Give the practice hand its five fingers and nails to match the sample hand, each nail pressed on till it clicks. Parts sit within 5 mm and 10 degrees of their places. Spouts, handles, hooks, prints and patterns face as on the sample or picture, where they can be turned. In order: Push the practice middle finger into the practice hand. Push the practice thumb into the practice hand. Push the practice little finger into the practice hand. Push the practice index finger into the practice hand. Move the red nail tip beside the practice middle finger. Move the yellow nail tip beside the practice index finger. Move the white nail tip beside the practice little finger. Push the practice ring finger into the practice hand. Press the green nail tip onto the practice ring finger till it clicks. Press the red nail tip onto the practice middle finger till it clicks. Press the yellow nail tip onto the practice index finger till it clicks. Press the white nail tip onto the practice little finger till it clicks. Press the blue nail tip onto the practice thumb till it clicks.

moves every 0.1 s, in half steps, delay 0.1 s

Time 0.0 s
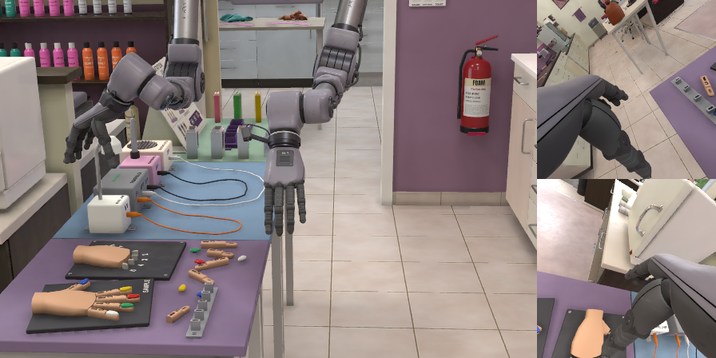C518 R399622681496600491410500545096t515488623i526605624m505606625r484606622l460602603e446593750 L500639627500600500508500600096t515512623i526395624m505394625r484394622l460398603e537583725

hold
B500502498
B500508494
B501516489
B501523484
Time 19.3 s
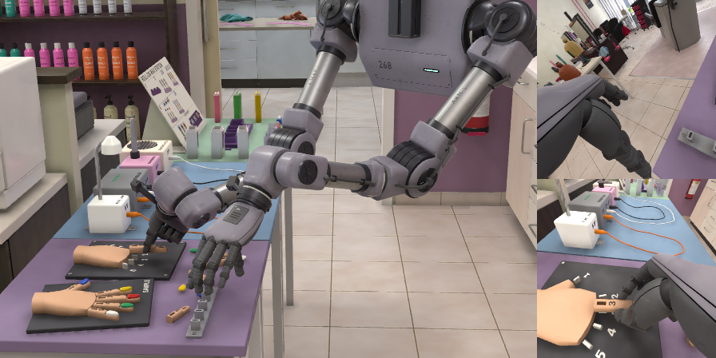C518 R428674681450587507531510595005t515531624i521558626m505545563r488543556l472540551e509624699 L473650583487599493562514577096t515512623i526395624m505394625r484394622l460398603e568619640

R499508498502500499500
R500508500
R500506500
hold
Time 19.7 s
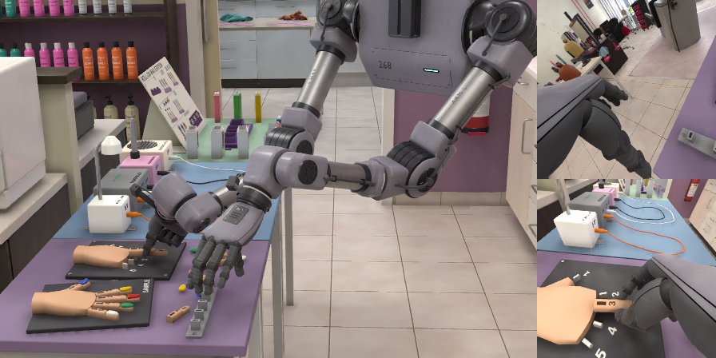C518 R428675681451587508531509595005t515531624i521558626m505545563r488543556l472540551e509623698 L473650583487599493562514577096t515512623i526395624m505394625r484394622l460398603e568619640

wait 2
Rt501507498i499493497
Rt500501500i500499500
Rt500499500i500501500
hold
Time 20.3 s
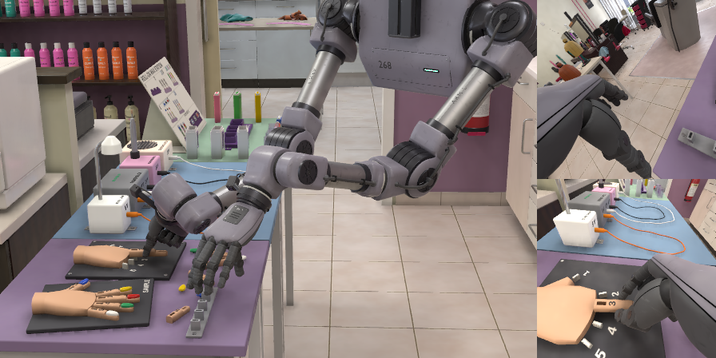C518 R428676681451587508531509595007t515530625i521559626m505545563r488543556l472540551e509623698 L473650583487599493562514577096t515512623i526395624m505394625r484394622l460398603e568619640

Rt500499500i500501500
hold
Rt501495500i501505500m500500501
Ri501506500m500499505r500498505l500499504
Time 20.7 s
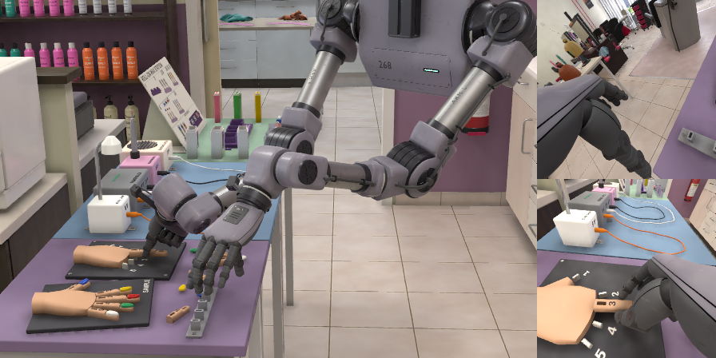C518 R428676681451587508531509595009t514529625i522561626m505545563r488543556l472540551e509623698 L473650583487599493562514577096t515512623i526395624m505394625r484394622l460398603e568619640

Rt500498500m500500506r500499505
Rt500501500m500500506r500499505l500499505
Rt500502500m500500506r500499505l500499504
Rm500499505r500499505l500499504
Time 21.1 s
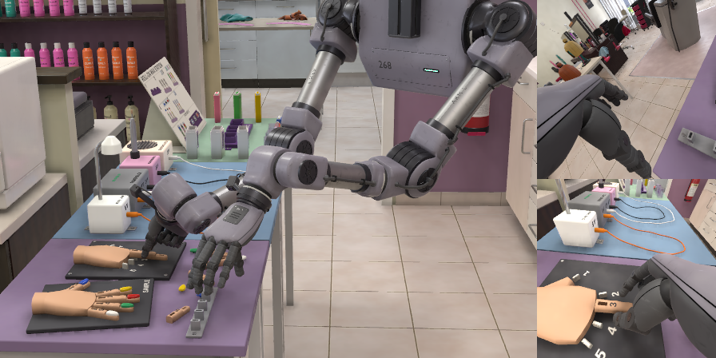C518 R428676681451587508531509595014t515526625i522566626m505544570r488542561l473539556e509623698 L473650583487599493562514577096t515512623i526395624m505394625r484394622l460398603e568619640

R499492498r500499504
R497476499498500501500
R485472492494496500500m500500501
R465486484485490500500
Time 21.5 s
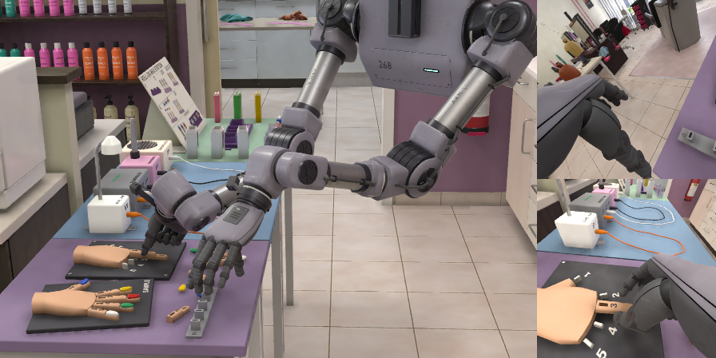C518 R428672680450587507531510595013t515527625i522566626m505543574r489540566l473538559e508623698 L473650583487599493562514577096t515512623i526395624m505394625r484394622l460398603e568619640

R458498480482490502500
R470508484485492500500
R485512492492496501500
R497516497
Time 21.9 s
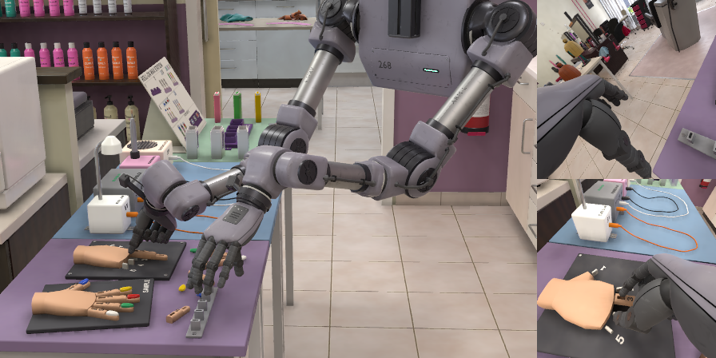C518 R420672676450586494525520595013t515527625i522566626m505543574r489540566l473538559e505621699 L473650583487599493562514577096t515512623i526395624m505394625r484394622l460398603e568619640

R503518501
R505520503
R507520502i500501500
R509520501
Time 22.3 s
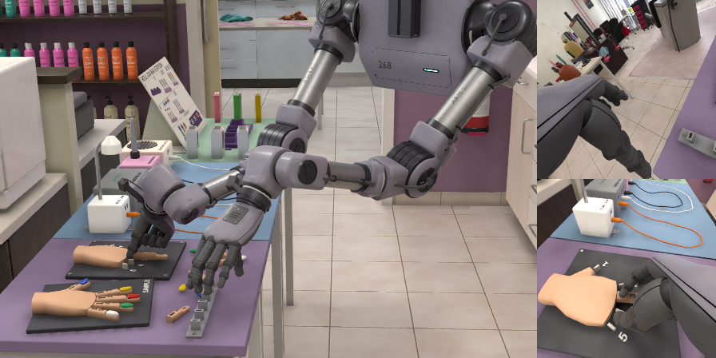C518 R420675677449586494524521595011t515527625i522563625m505543574r489540566l473538559e505621699 L473650583487599493562514577096t515512623i526395624m505394625r484394622l460398603e568619640

R509520501i500504500
R509518501
Ri501507502
Ri501509503
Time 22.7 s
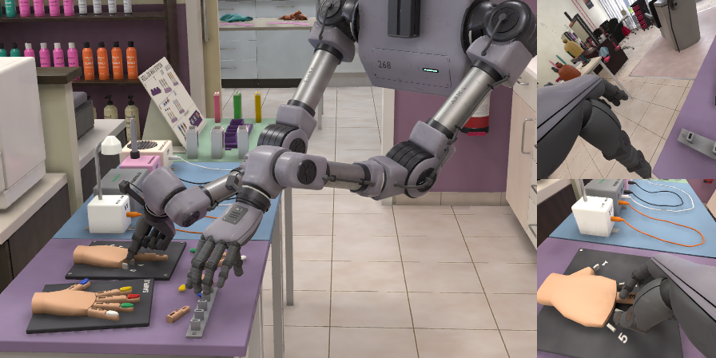C518 R420676677449586494524521595010t515527625i522561624m505543574r489540566l473538559e505622699 L473650583487599493562514577096t515512623i526395624m505394625r484394622l460398603e568619640

hold
R511518501i501510503
R511522503i501511503
R511526503i501512503
R514530504i501513503
Ri501515503
R513532502i502516503
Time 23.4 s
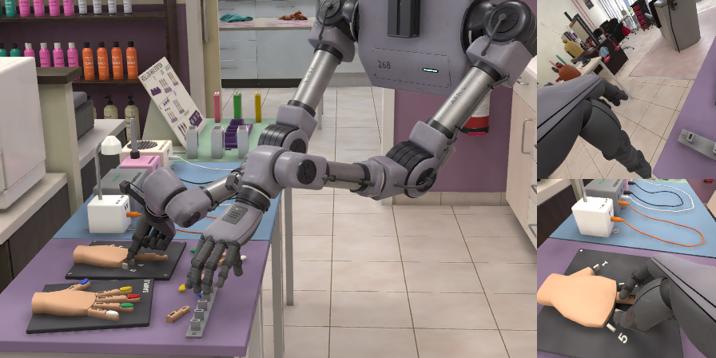C518 R420676677448585495524521595010t515527625i522560624m505543574r489540566l473538559e506622699 L472649583487599493562514577096t515512623i526395624m505394625r484394622l460398603e568619640

Ri502517504
Ri502518504
Ri502519504
R511526503t500498500i502523503
R509518501t500497500i503526503
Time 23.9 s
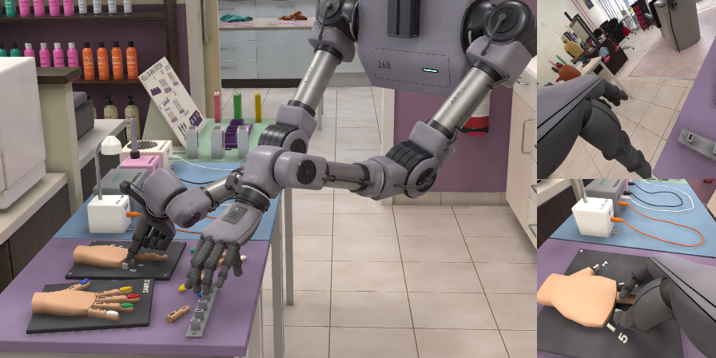C518 R420676677448585495524520595011t515526625i522562624m505543574r489540566l473538559e506622699 L472650582487599493562514577096t515512623i526395624m505394625r484394622l460398603e568619640

R506510500i503527503
R503502503i502526502
R502492508i502524501
R506478513
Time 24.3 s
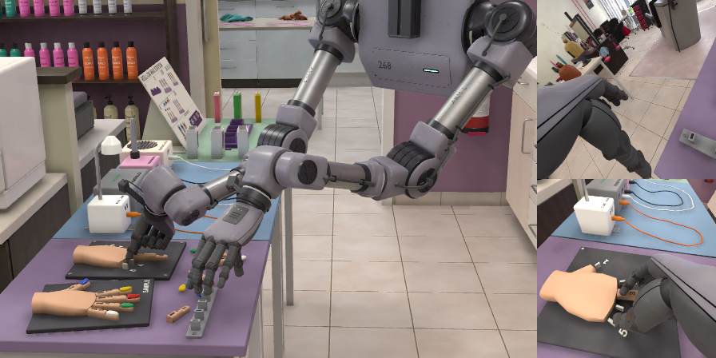C518 R420674675449586493524521595019t515524625i523574627m505543574r489540566l473538559e505621698 L473650582487599493562514577096t515512623i526395624m505394625r484394622l460398603e568619640

R509468514
R508460506i499488500
R504470501i498481499
R503488501i499483499
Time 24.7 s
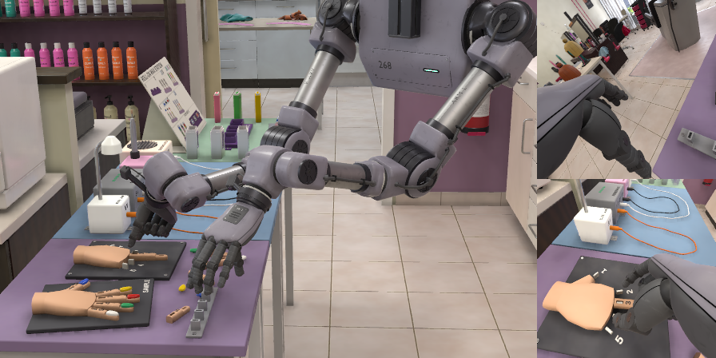C518 R422667677450586494524521595021t515524625i523577627m505543574r489540566l473538559e507623700 L473650583487599493562514577096t515512623i526395624m505394625r484394622l460398603e568619640

hold
hold
hold
B498503502
B493510507
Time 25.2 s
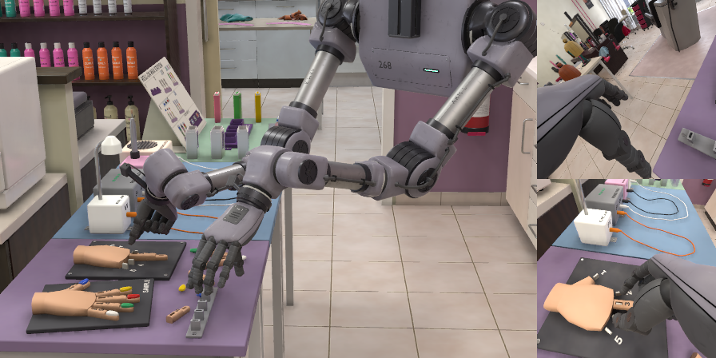C518 R422666677450586494524521595017t515524625i523570626m505543574r489540566l473538559e507623700 L473650583487599493562514577096t515512623i526395624m505394625r484394622l460398603e569619639

B486521514
R510504497 B478531521
B472539526
B468545530
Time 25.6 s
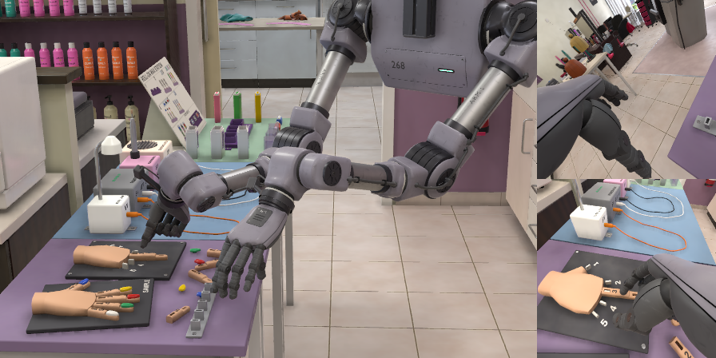C518 R436666667450586491520521596017t515524625i523570626m505543574r489540566l473538559e522623692 L492650575488599492559514580096t515512623i526395624m505394625r484394622l460398603e587619636

B465550534
B464551535
B464550535
B468545531
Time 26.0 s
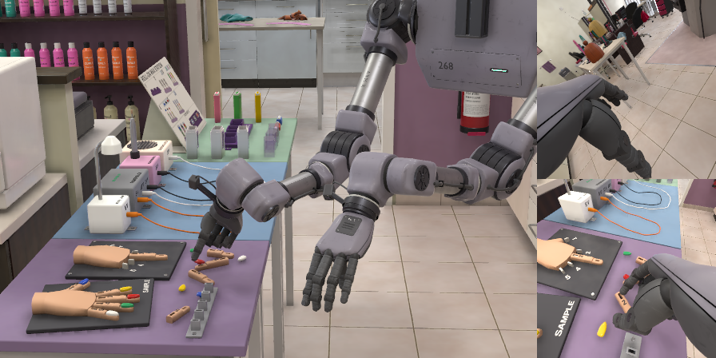C518 R467666647451586486510521597017t515524625i523570626m505543574r489540566l473538559e551623681 L532650561489599491550514586096t515512623i526395624m505394625r484394622l460398603e622619632

B472539527
B478532522
B484523516
B492512508
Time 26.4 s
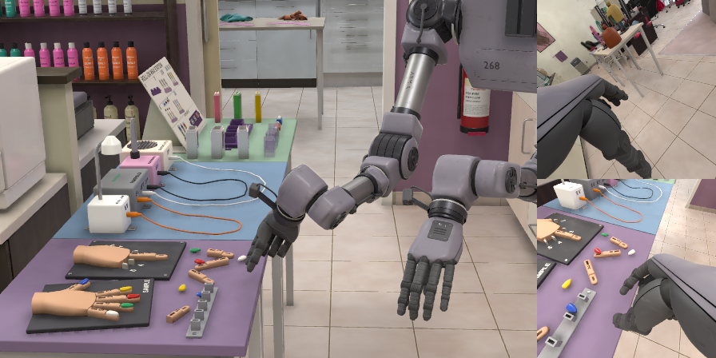C518 R492667635453586483502521598017t515524625i523570626m505543574r489540566l473538559e570623676 L563650554489599490543513589096t515512623i526395624m505394625r484394622l460398603e644619631

hold
hold
hold
hold
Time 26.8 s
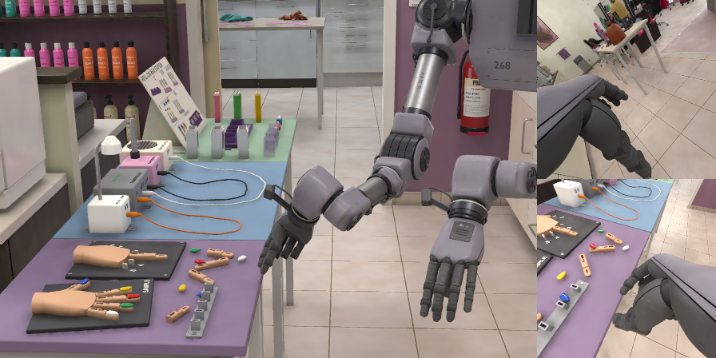C518 R493666634452586482501521598017t515524625i523570626m505543574r489540566l473538559e571623676 L565650554489599490543514589096t515512623i526395624m505394625r484394622l460398603e645619631

hold
hold
hold
R492500515501504497500
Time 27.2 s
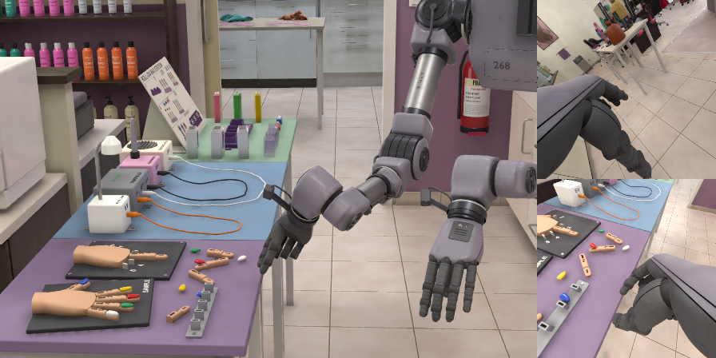C518 R494666634453586482501521598017t515524625i523570626m505543574r489540566l473538559e571623676 L566650554489599490543514589096t515512623i526395624m505394625r484394622l460398603e645619631

R484500535503510497500
R470498558505516494500
R460498578506522492500
R453498589506526492500
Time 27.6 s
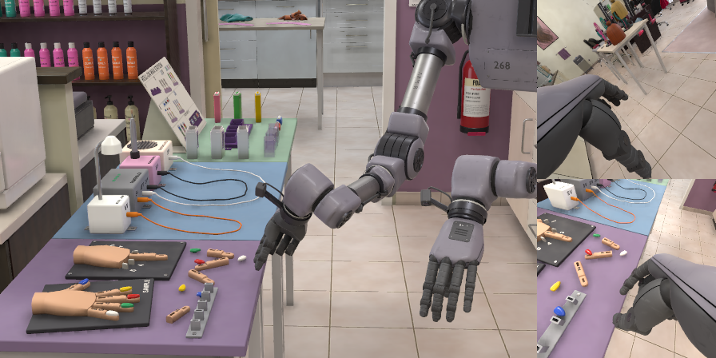C518 R489666643454588489511518598017t515524625i523570626m505543574r489540566l473538559e564623681 L566650554490599490543514589096t515512623i526395624m505394625r484394622l460398603e645619631

R449500596508528491500
R448500600507528489500
R448498600506528487500
R449498598505526488500
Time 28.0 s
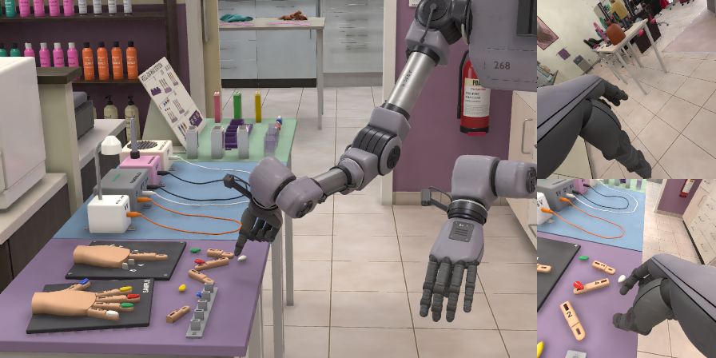C518 R479667665460592502532512594017t515524625i523570626m505543574r489540566l473538559e552620690 L566650554489599490543514589096t515512623i526395624m505394625r484394622l460398603e645619631

R451502591505524490500
R461516575504520492500
R473528553502516493500
R486536530
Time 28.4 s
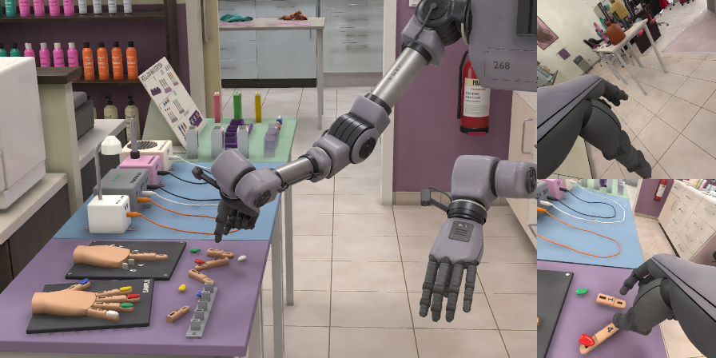C518 R469669684468594511549506587017t515524625i523570626m505543574r489540566l473538559e542615694 L566650554489599490543514589096t515512623i526395624m505394625r484394622l460398603e645619631

R495534510501502497500
R501522502
hold
hold
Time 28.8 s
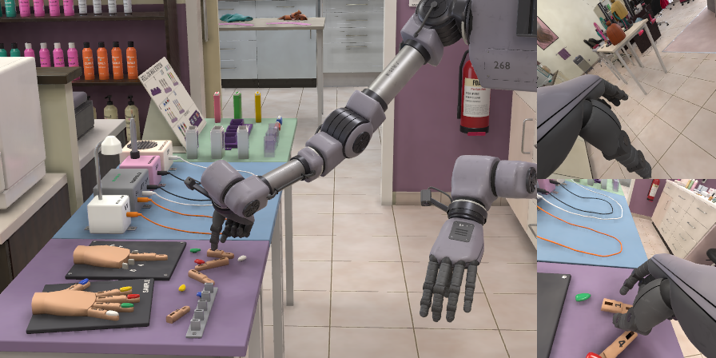C518 R468674687470595512551505586017t515524625i523570626m505543574r489540566l473538559e541613693 L566650554490599490543514589096t515512623i526395624m505394625r484394622l460398603e645619631

hold
hold
R501514504501500502500
R501526508
R502530508
